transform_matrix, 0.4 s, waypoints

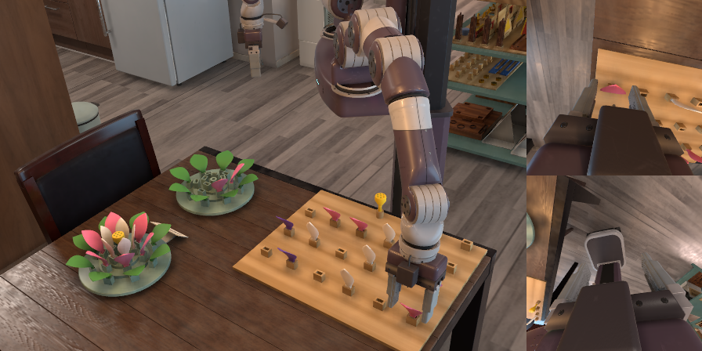R 322 -137 212, 0 0 -100, 0 -100 0, 94. L 28 723 64, 6 8 -99, 79 -61 0, 58. Base. Camera 239 1498 872, 5 -84 -54, -100 -1 -7
right matrix: 1.000 0.000 -0.001 0.322 0.000 -1.000 -0.002 -0.137 -0.001 0.002 -1.000 0.212; gripper: 0.094
left matrix: 0.609 0.791 0.063 0.028 0.786 -0.612 0.085 0.723 0.106 -0.002 -0.994 0.064; gripper: 0.058
base: 0.000 0.000 0.000

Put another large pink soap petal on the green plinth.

right matrix: 1.000 0.000 -0.001 0.322 0.000 -1.000 -0.001 -0.137 -0.001 0.001 -1.000 0.212
left matrix: 0.606 0.793 0.060 0.028 0.789 -0.609 0.076 0.723 0.097 0.001 -0.995 0.064; gripper: 0.033
base: 0.001 0.000 -0.001
